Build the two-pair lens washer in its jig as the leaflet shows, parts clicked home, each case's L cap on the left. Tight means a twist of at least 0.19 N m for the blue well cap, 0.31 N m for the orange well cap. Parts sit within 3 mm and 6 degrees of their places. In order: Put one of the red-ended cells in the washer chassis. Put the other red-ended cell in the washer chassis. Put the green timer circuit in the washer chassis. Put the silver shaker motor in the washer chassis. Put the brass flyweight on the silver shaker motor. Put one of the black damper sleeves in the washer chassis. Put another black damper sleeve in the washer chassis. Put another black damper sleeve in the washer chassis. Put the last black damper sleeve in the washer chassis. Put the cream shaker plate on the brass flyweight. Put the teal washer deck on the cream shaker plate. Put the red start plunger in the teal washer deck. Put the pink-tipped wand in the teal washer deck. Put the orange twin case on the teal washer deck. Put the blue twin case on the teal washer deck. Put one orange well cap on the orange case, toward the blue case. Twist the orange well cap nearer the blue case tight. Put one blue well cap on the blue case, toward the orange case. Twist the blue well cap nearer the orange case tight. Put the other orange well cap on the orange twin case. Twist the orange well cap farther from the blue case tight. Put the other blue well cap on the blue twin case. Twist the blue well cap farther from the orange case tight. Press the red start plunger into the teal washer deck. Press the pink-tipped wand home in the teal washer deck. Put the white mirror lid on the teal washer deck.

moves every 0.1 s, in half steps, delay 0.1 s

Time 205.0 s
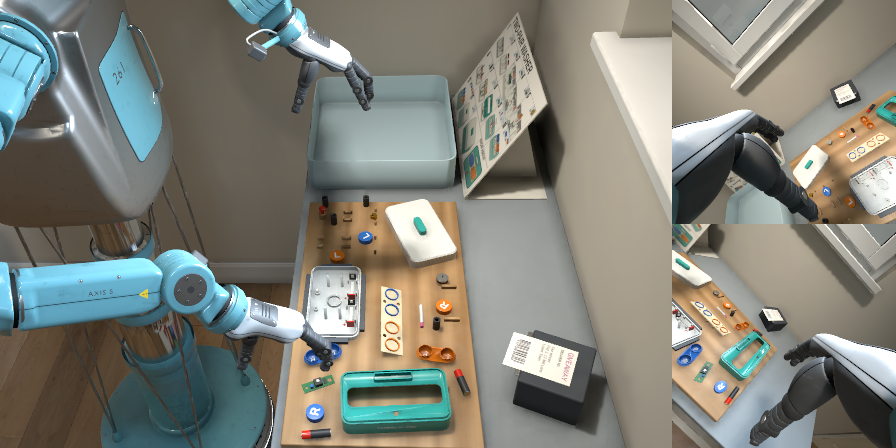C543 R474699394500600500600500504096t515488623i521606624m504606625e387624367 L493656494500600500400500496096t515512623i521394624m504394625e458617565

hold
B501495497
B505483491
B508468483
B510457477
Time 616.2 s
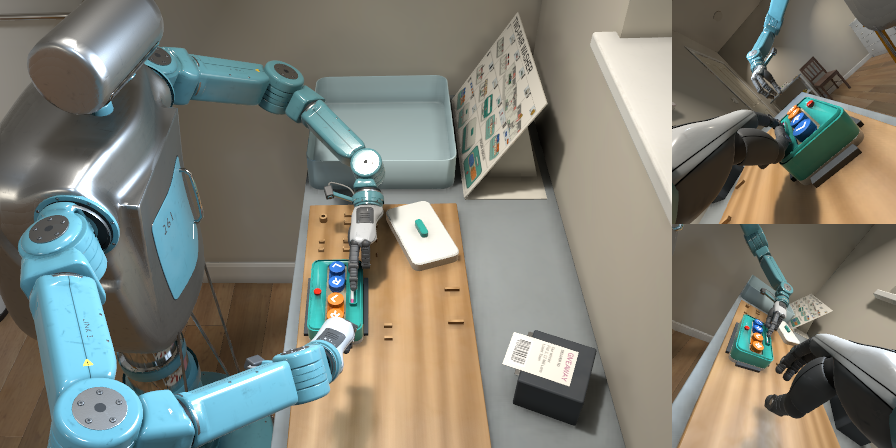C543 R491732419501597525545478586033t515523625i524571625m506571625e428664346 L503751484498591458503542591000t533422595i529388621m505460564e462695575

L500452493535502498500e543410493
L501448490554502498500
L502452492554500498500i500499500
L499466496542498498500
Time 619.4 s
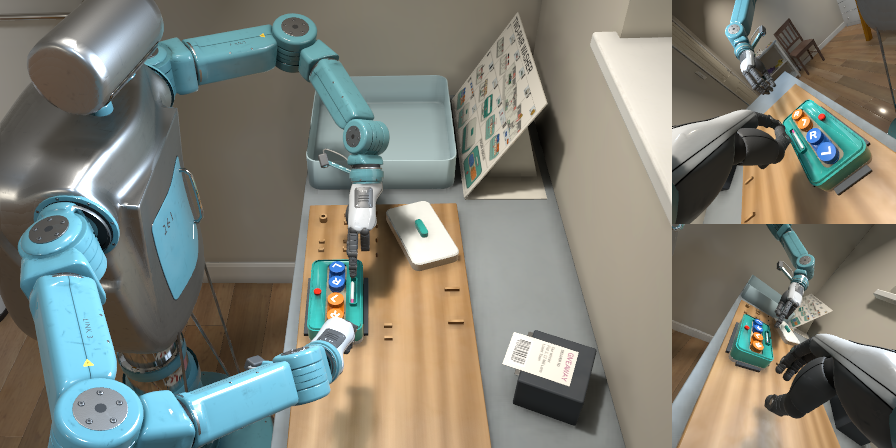C543 R491732419501597525545478586033t515523625i524571625m506571625e429664346 L503737483499599488503512599000t533422595i529390622m505460564e471672571

L500556507460500501500
L501556509461500499500
L500546507471500500500
L501534504478500500500
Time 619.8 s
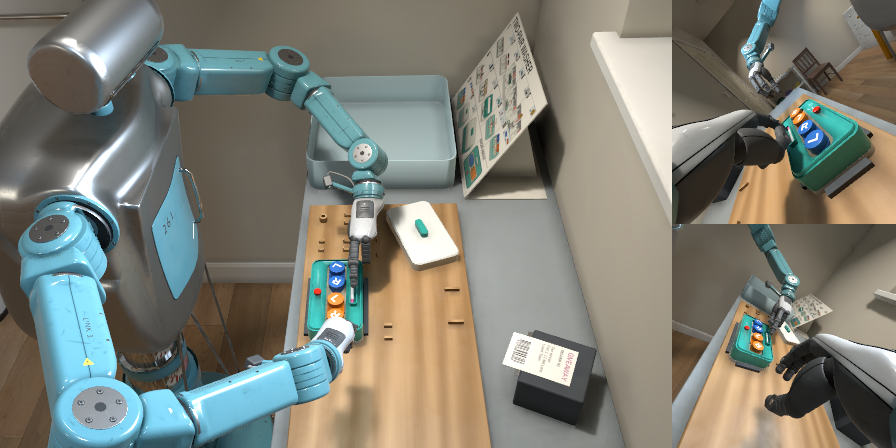C543 R491732419501597525545478586033t515523625i524571625m506571625e429664346 L503748483498593463503537593000t533422595i529390622m505460564e463691575

L501524502
L500518500
L499510498i500499499
hold
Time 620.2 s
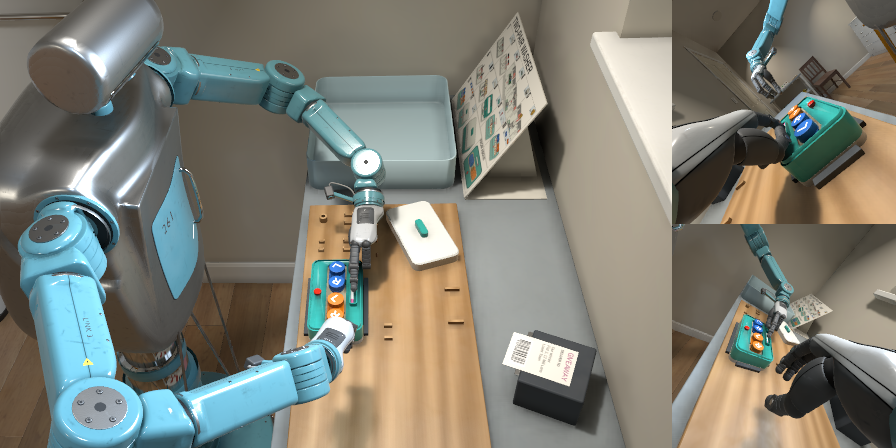C543 R491732419501597525545478586033t515523625i524571625m506571625e429664346 L503752483499591458503543590000t533422595i529388621m505460564e461696574

Li500501500
L500502500i500503501
hold
Li499504502
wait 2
Li499504501
L499504503
L501504504i499504501
Li499505502
L501502504
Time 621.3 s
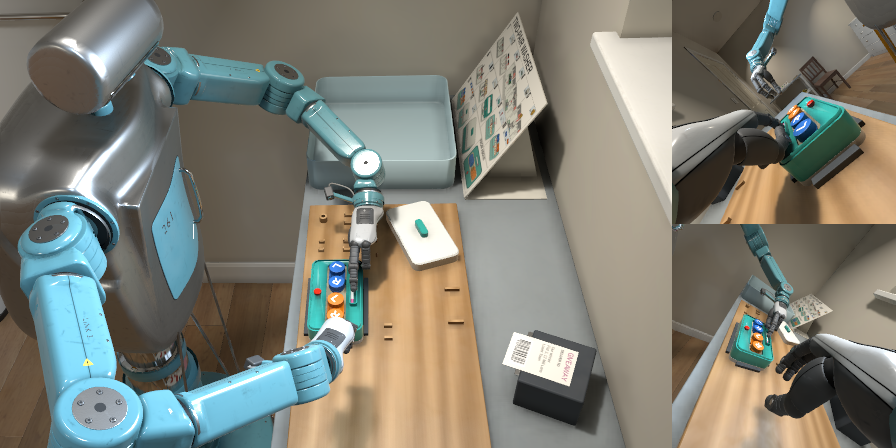C543 R491732419501597525545478586033t515523625i524571625m506571625e429664346 L503752484499590457503543590000t533422595i529388620m505460564e461696574

hold
Li499506502
hold
Li499506503
Li500506503
Li500507503
Li500505502
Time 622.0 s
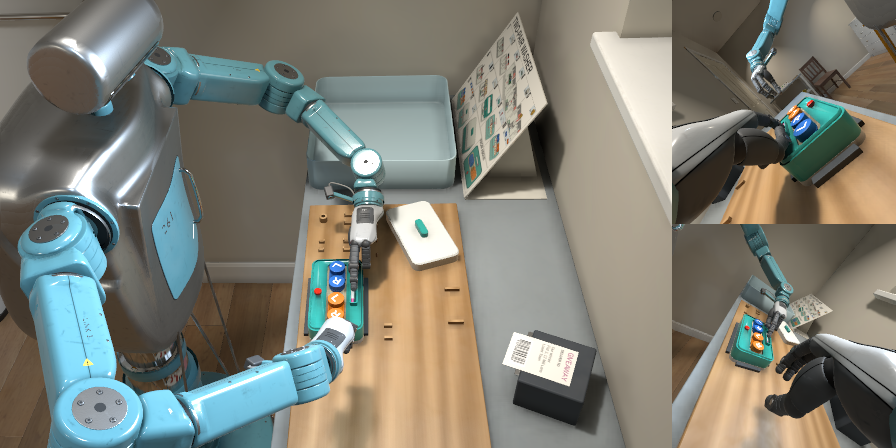C543 R491732419501597525545478586033t515523625i524571625m506571625e429664346 L503751484499590457503543590000t533422595i529389621m505460564e461696574

hold
L499504503
L499504506
L500504507i499505501
L500502507i499505501
Li499506501
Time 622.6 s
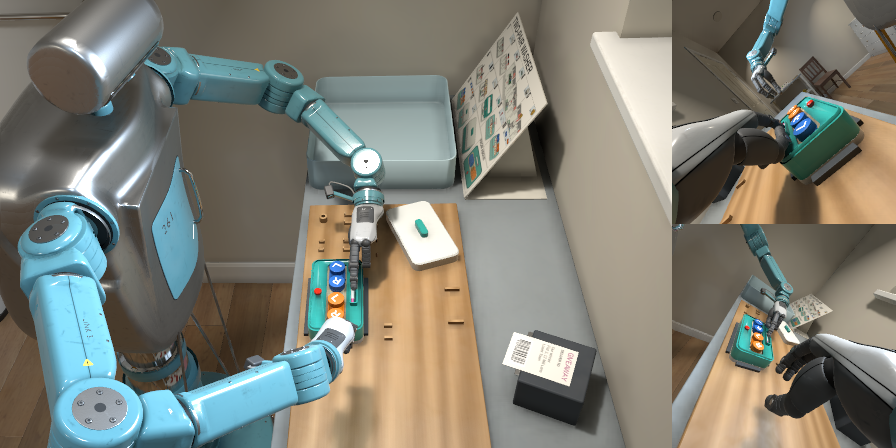C543 R491732419501597525545478586033t515523625i524571625m506571625e429664346 L503752485499590457503543590000t533422595i529389621m505460564e461696575

Li499507502
Li499507502
Li499507502
hold
L499504503i499508502
Li499508503
Li499508503
hold
L500504507i499507502
L501504512i499506502
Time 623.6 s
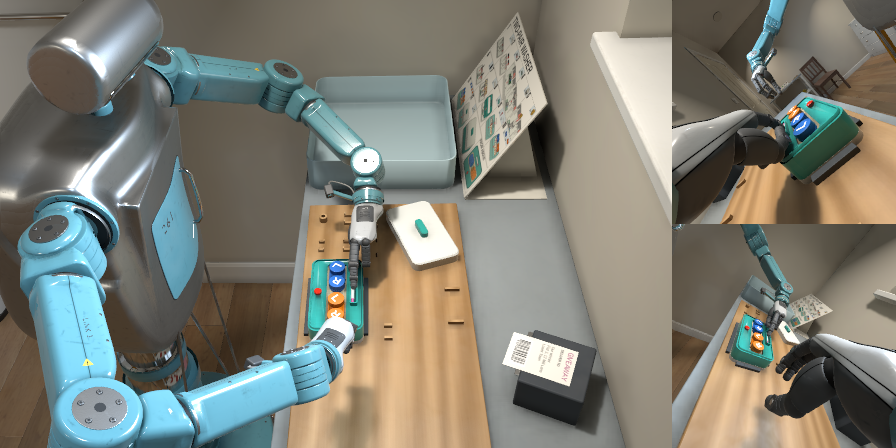C543 R491732419501597525545477586033t515523625i524571625m506571625e429664346 L503751485499590457503543590000t533422595i529391621m505460564e460696575

L502504513
L502504513
L502502513e498490508
L502498513i500507503
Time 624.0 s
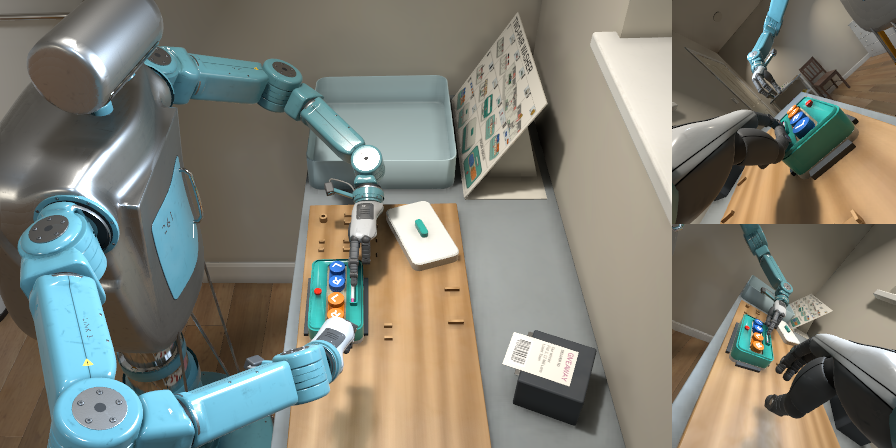C543 R491732419501597525545477586033t515523625i524571625m506571625e429664346 L503751487498591458503543590000t533422595i529390621m505460564e460696576

L501488509504498499500
L501478504512498499500
L501462497532500501500
L498448497550500500500i500499499
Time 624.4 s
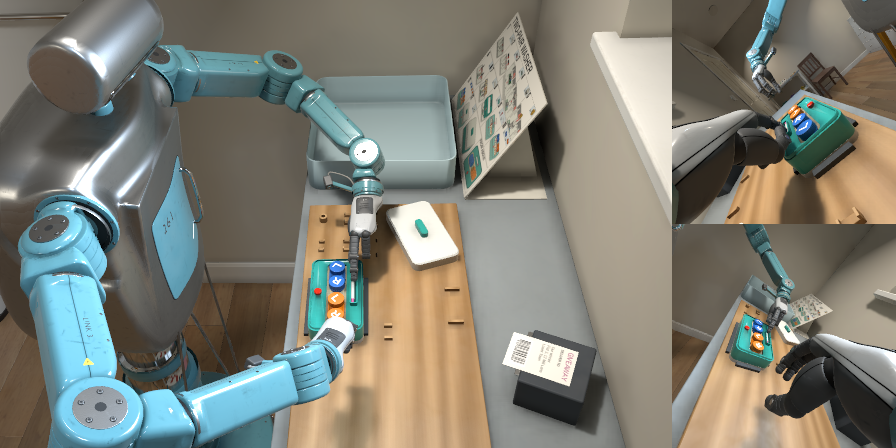C543 R491732419501597525545478586033t515523625i524571625m506571625e429664346 L503747489499595468503532595000t533422595i529397624m505460564e463688578

L492442520548488499500i500495498e533380502
L483448554533476502500i500494498e496398534
L475460584509466506500
L472472598487460506500i500498499
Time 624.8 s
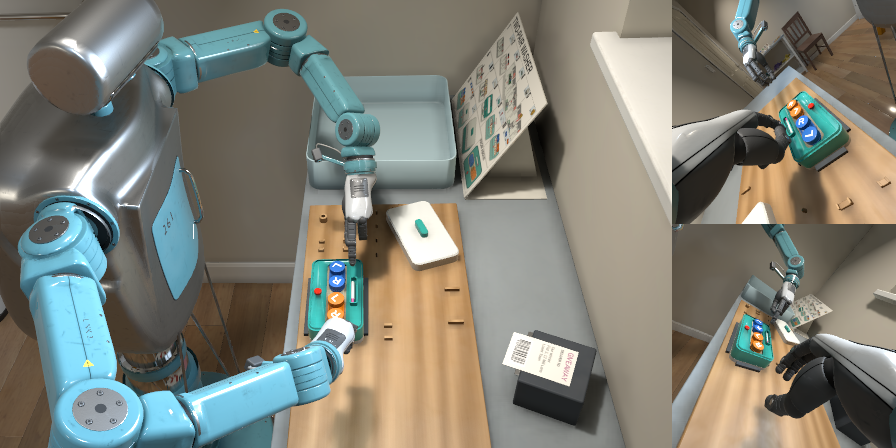C543 R491732419501597525545477586033t515523625i524571625m506571625e429664346 L500736500500600491487509599000t533422595i529391622m505460564e463668585

L473480593478462507500
L477484580481468508500
L484488559487478506500
L488492539491486504500
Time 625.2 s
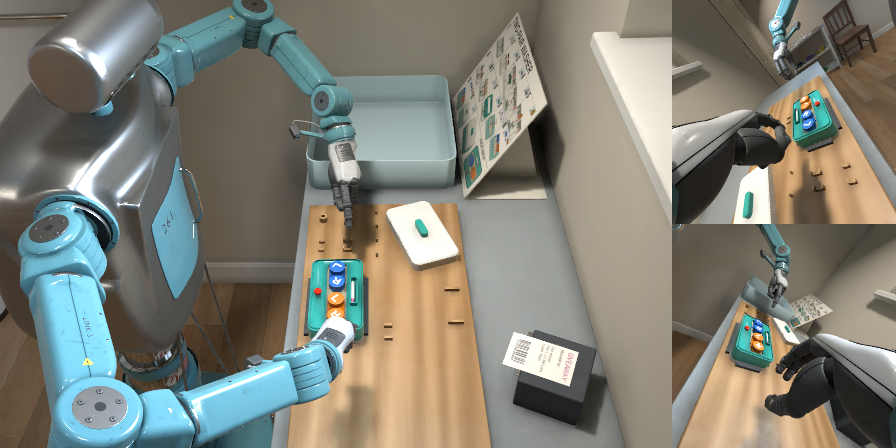C543 R491732419501597525545477586033t515523625i524571625m506571625e429664346 L495732516500597478464521591000t533422595i529391621m505460564e444669601

L493498519495492503500
L499500506
hold
hold
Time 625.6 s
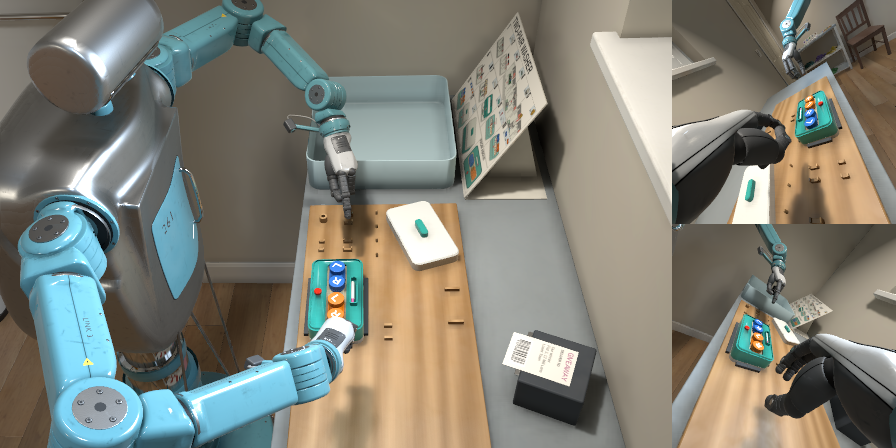C543 R491732419501597525545478586033t515523625i524571625m506571625e429664346 L494732519499597475460522589000t533422595i529390621m505460564e441669602

hold
L504500478503506498500e526490485
L511500452509514496500
L517498421516524494500
L520500400520530494500
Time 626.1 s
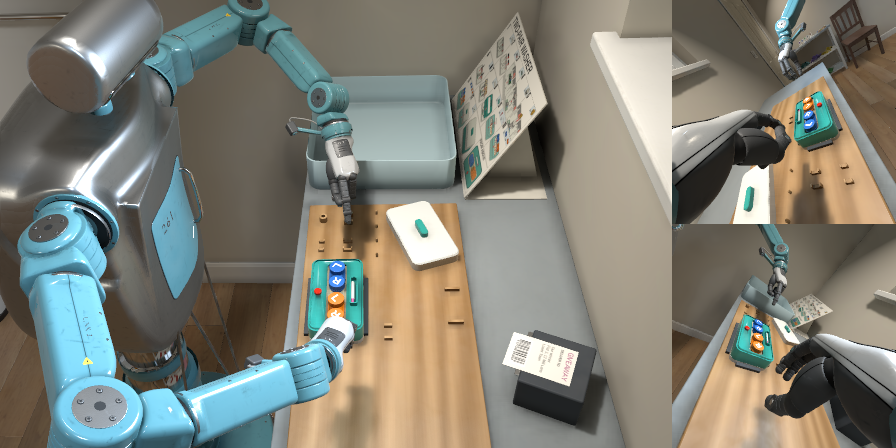C543 R491732419501597525545478586033t515523625i524571625m506571625e429664346 L496732512499598480467519593000t533422595i529390621m505460564e451667596

L522498392520532494500
L521500395519530497500e589484395
L518504408513526498500e568492404
L514510428506522501500
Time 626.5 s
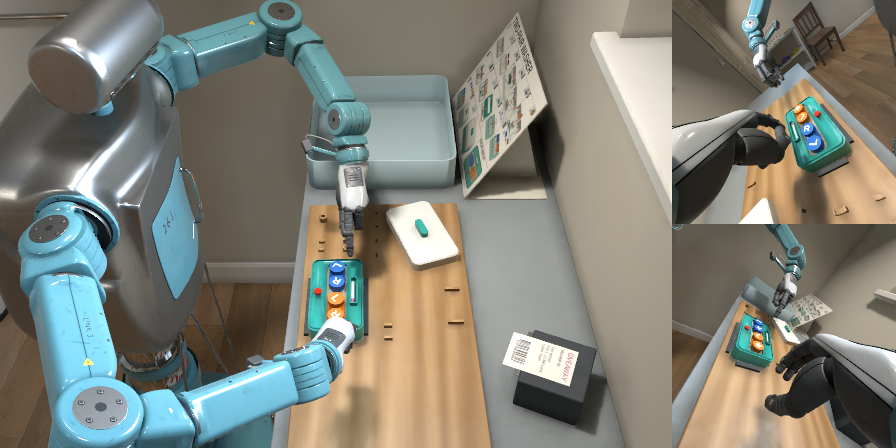C543 R491732419501597525545478586033t515523625i524571625m506571625e429664346 L500732490499600495490505599000t533422595i529390621m505460564e470664575

L509526463488514508500
L505542489473506513500
L505552504465500516500
L504552507463498517500
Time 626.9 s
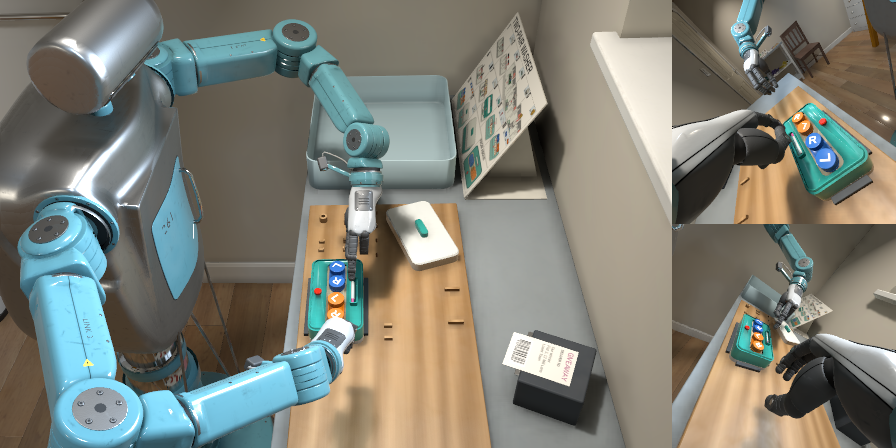C543 R491732419501597525545478586033t515523625i524571625m506571625e429664346 L502739482491598484498516599000t533422595i529390621m505460564e470679571

L502550506466500518500
L503548505470500516500
L502536503478500510500
L501524502489500505500
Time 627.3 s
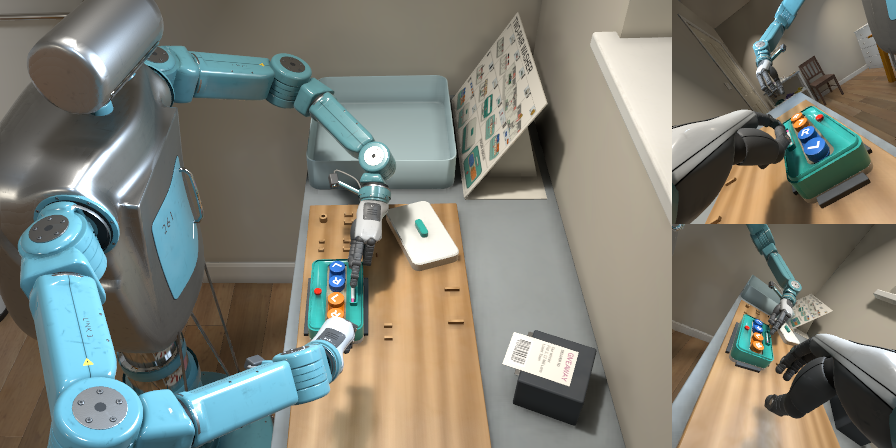C543 R491732419501597525545478586033t515523625i524571625m506571625e429664346 L502749483480590461494539592000t533422595i529390621m505460564e464695570

L500518500
L499516498
L500508500500500500500
hold
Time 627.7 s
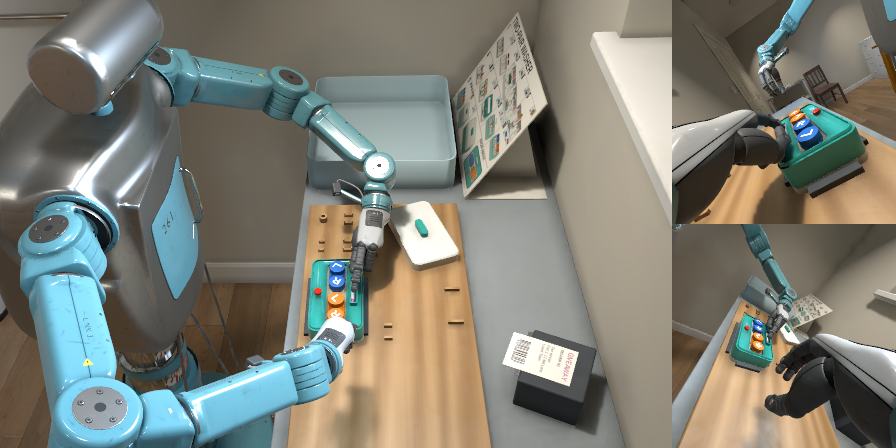C543 R491732419501597525545478586033t515523625i524571625m506571625e429664346 L502752483478588458494542591000t533422595i529389621m505460564e464697569

hold
hold
L500502500i499502501
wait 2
L502500499501500490500e500492507
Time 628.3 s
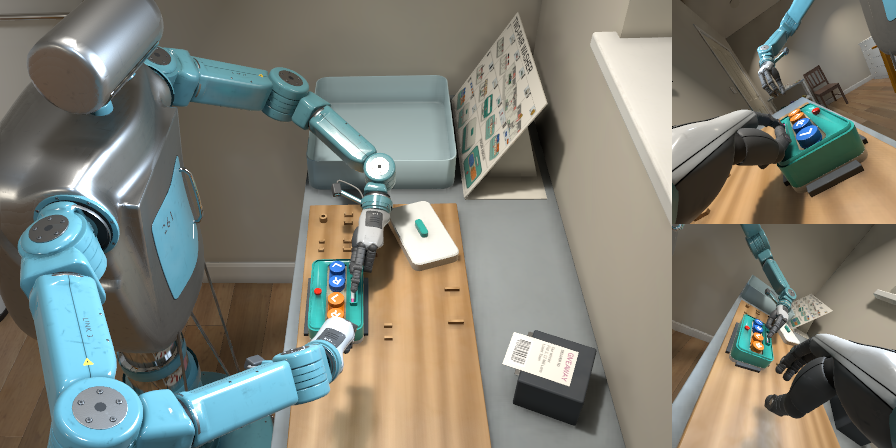C543 R491732419501597525545478586033t515523625i524571625m506571625e429664346 L502752483478588458494542591000t533422595i529389621m505460564e464698569

L502500499501500480500i498503501
L503500501501498476500
L503500501501500476500
L504498499501500476500
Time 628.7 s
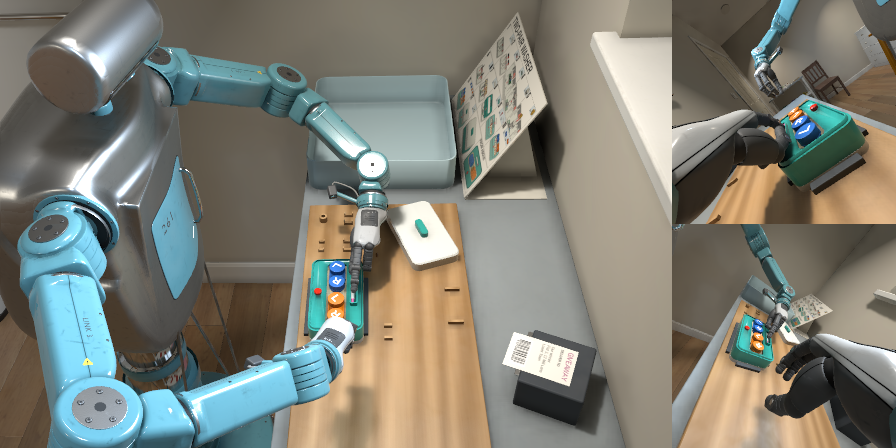C543 R491732419501597525545478586033t515523625i524571625m506571625e429664346 L503752483493590458501543590000t533422595i529389621m505460564e462697572

L504498499499500474500
L503498501499498474500i499503502
L503498501501498476500
L504498499501500476500
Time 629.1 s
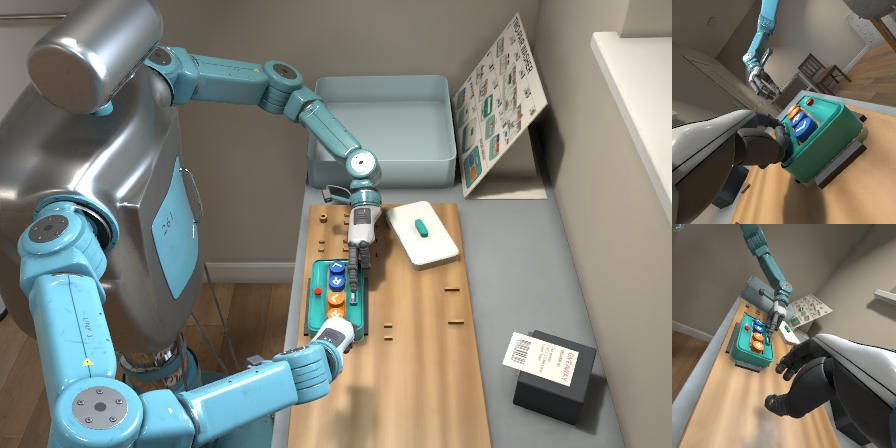C543 R491732419501597525545478586033t515523625i524571625m506571625e429664346 L504751483510590457508542590000t533422595i529389622m505460564e460697576

L504500499500500478500i499502501
L502502499501500487500e497496507
L500502500i498501500
hold
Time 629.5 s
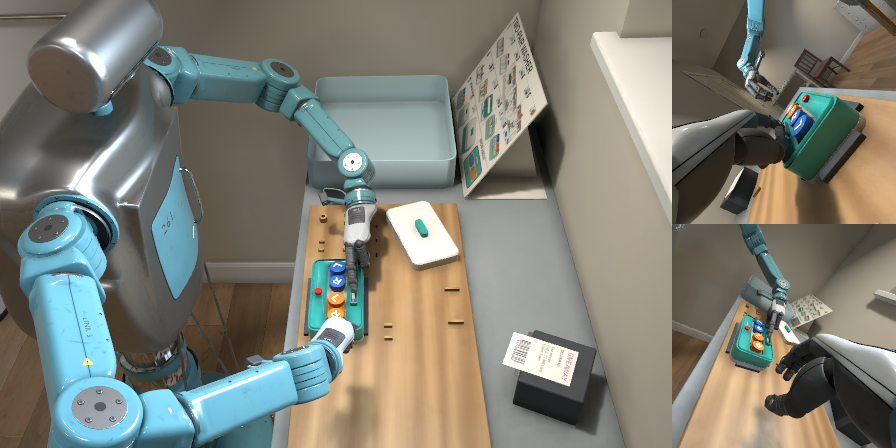C543 R491732419501597525545478586033t515523625i524571625m506571625e429664346 L505750483519588457513541590000t533422595i529389621m505460564e459697577

L502502499500498500500
Li499504501
hold
Li499504501
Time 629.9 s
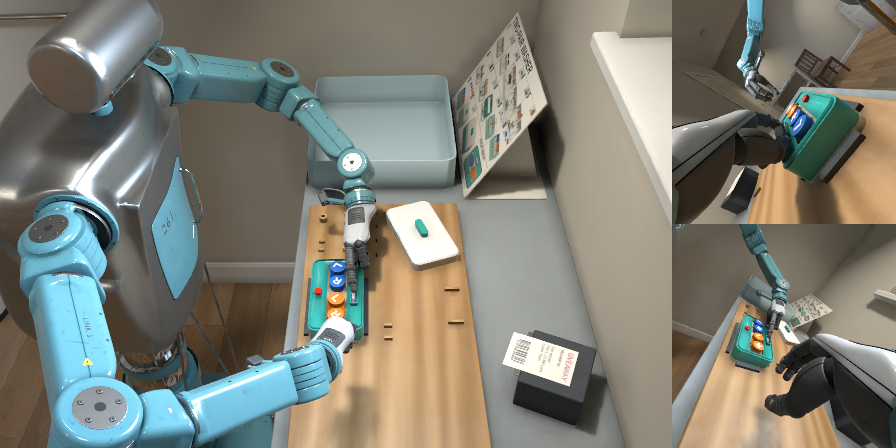C543 R491732419501597525545478586033t515523625i524571625m506571625e429664346 L505750483519588457513542590000t533422595i528390621m505460564e458697577

Li499504501
L501502502502500499500
L503502501500500493500
L503500501500500486500i499504502
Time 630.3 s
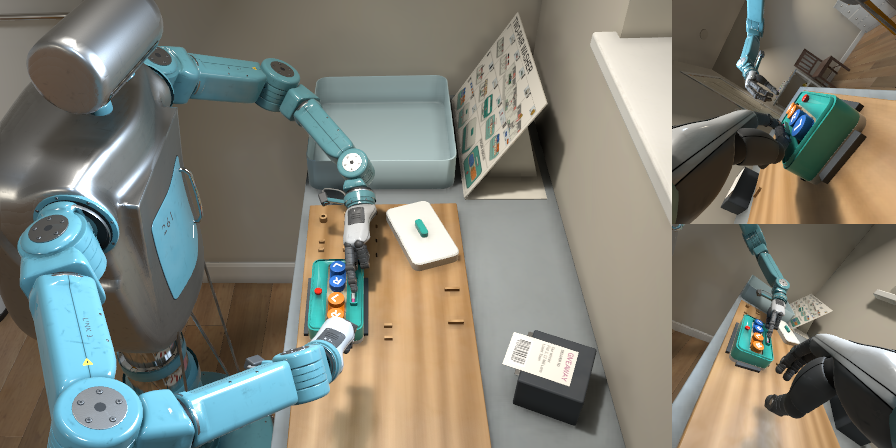C543 R491732419501597525545478586033t515523625i524571625m506571625e429664346 L505750482521588456514541590000t533422595i529390621m505460564e458697577

L502500503
hold
L502502503
L501502504
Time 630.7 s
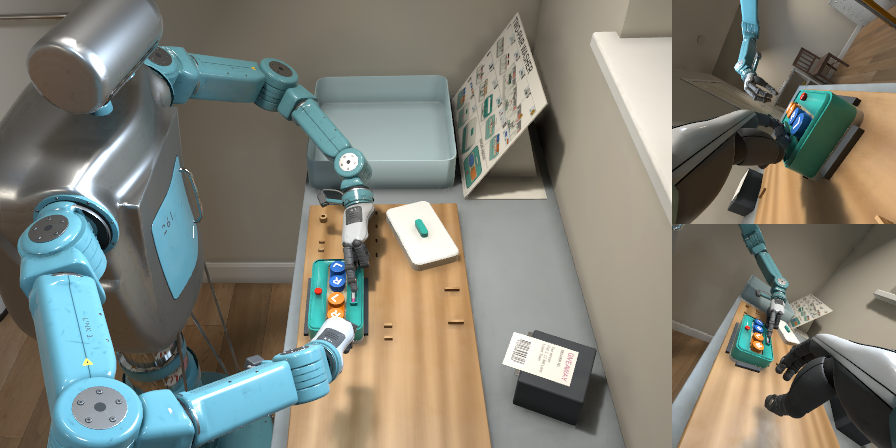C543 R491732419501597525545478586033t515523625i524571625m506571625e429664346 L505750483525586456516541590000t533422595i529389621m505460564e457697578

Li499505502
Li499506502
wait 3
L501496502i500506502
L501488502503500501500
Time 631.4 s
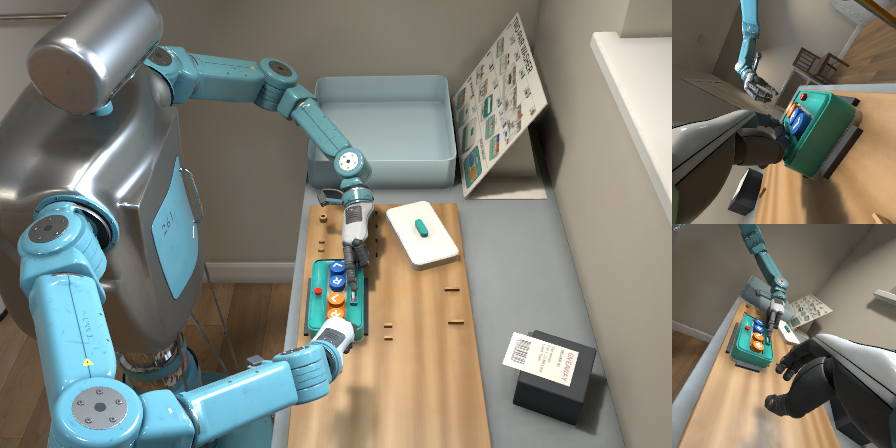C543 R491732419501597525545478586033t515523625i524571625m506571625e429664346 L505750483525587456516541590000t533422595i529391622m505460564e457697579

L503476498514500507500
L503466493527500516500e552418484
L503458491543500524500i500498499
L504460492553500532500i500496498
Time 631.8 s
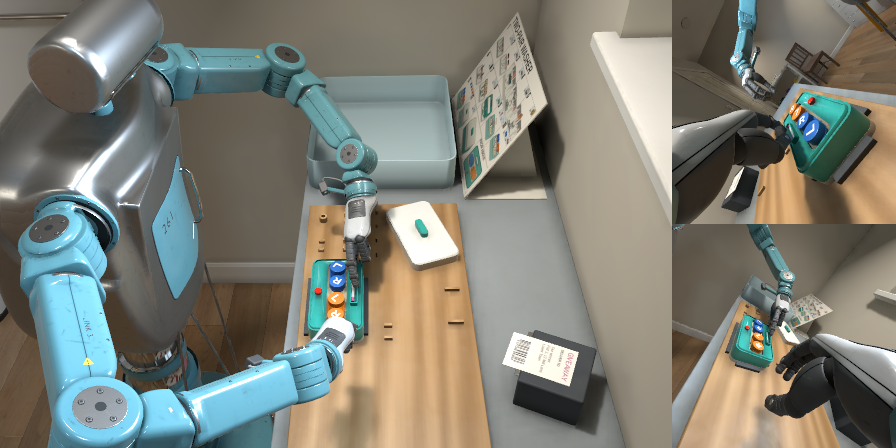C543 R491732419501597525545478586033t515523625i524571625m506571625e429664346 L505744483515595474513525596000t533422595i529395623m505460564e467682575

L506466494548498528500i500495498
L504476495535498520500i500497499
L502488499518500509500
hold
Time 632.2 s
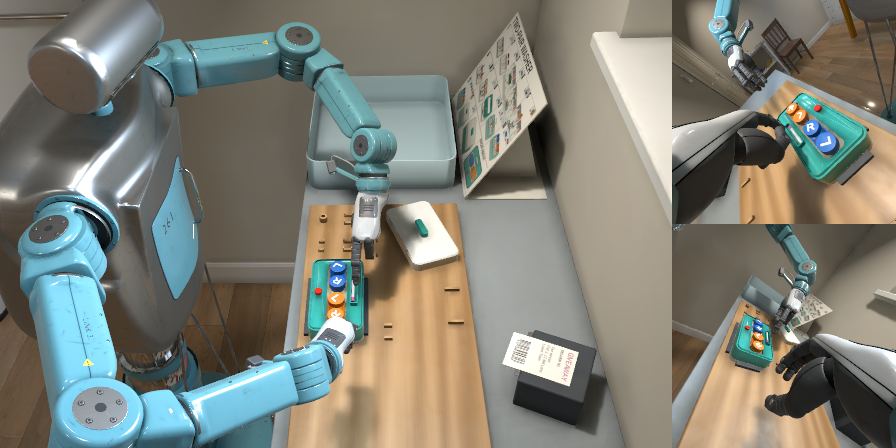C543 R491732419501597525545478586033t515523625i524571625m506571625e429664346 L505739483501600500510500600000t533422595i529390621m505460564e474670565

hold
L500500500500500500500
hold
Lt499507507i499501501m500501504
Lt497525522i498504502m500499525
Lt491557531i496504503m500474553
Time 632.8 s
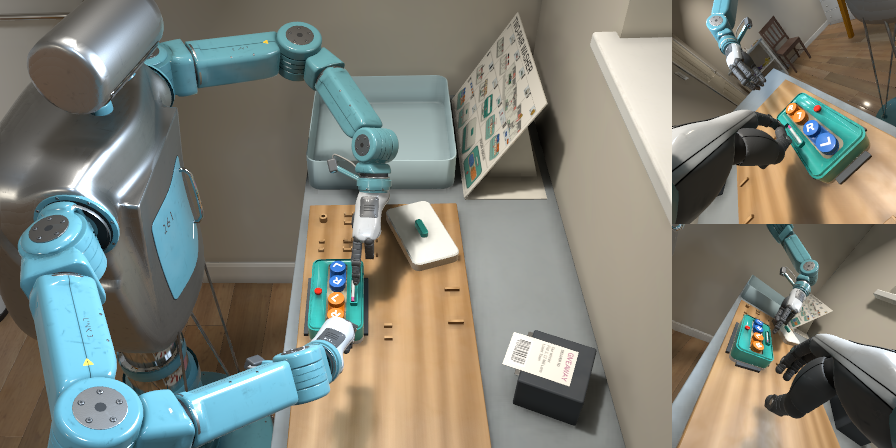C543 R491732419501597525545478586033t515523625i524571625m506571625e429664346 L505739483500600500510500599000t532429603i528391622m505462571e474670565

Lt485577521i496500501m501441554
Lt488558510i497502502m501443535
Lt490538498i499502501m501464510
Lt495518496m500483500
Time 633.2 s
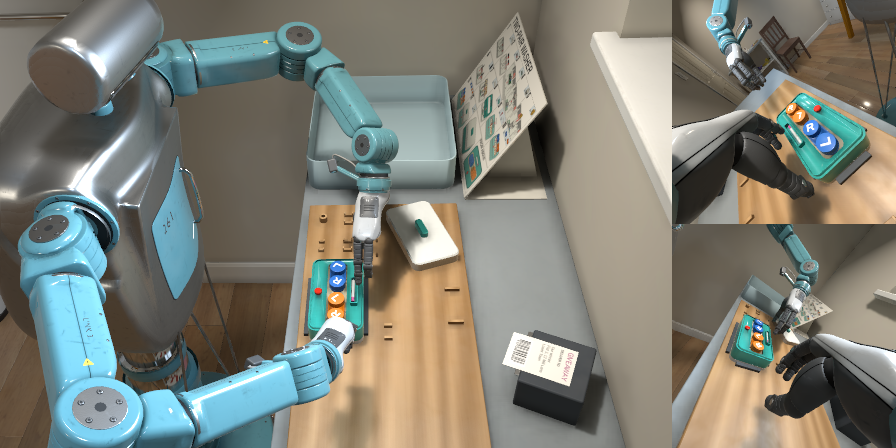C543 R491732419501597525545478586033t515523625i524571625m506571625e429664346 L505739483500600500510500599088t518502626i524394624m506405626e474670565

Lt497510497m500489499
hold
Lt499497501i500501501m500501500
L507498507500486500500t500490501i500507501m500509500
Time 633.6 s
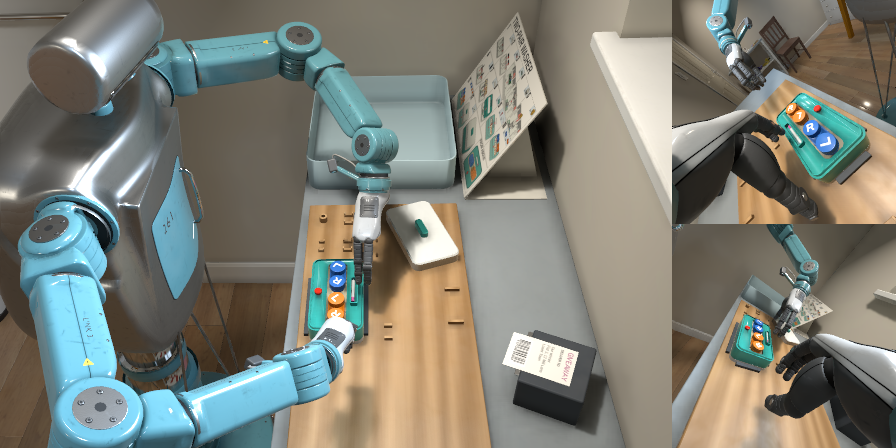C543 R491732419501597525545478586033t515523625i524571625m506571625e429664346 L505739483500600500510500599096t515511623i524395625m506395625e474670565

L518498519500468500500t500485501i500512501m500512500
L527496533500448500500t500488500i500513500m500511500e488462529
L535496542500432500500t500490500i500511500m500512500
L540494545500428500500t500489500i500511500m500512500
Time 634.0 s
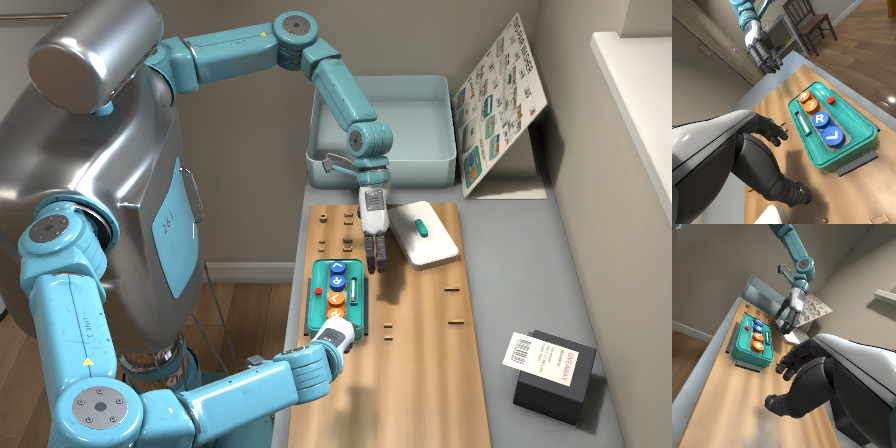C543 R491732419501597525545478586033t515523625i524571625m506571625e429664346 L511738490501600501474500597070t515496625i524410625m506410625e472663570

L537496545498428501500t500486500i500512500m500512500e487470523
L536496543498428501500t500489500i500511500m500512500e484508530
L540496545500424500500t500490500i500512500m500512500e484526530
L544496548500422500500t500499500i500504500m500501500e489522519
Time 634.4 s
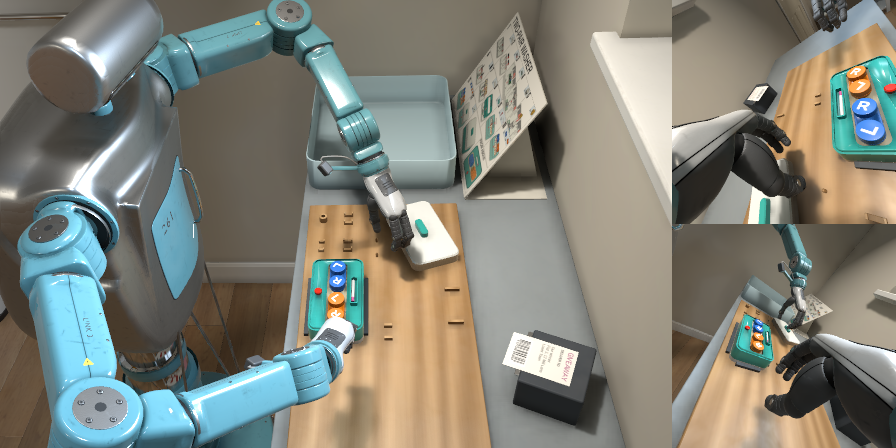C543 R491732419501597525545478586033t515523625i524571625m506571625e429664346 L519737499500600500428500570042t515482625i524424626m506425626e469662575

L544494548500422500500t500497499i500503499m500502499e498514504
L543496546500422500500t500499500i500503500m500503500e502512496
L543496546502422499500t500496500i500504500e508510487
L540496545502424499500t500496500m500504500e511508481
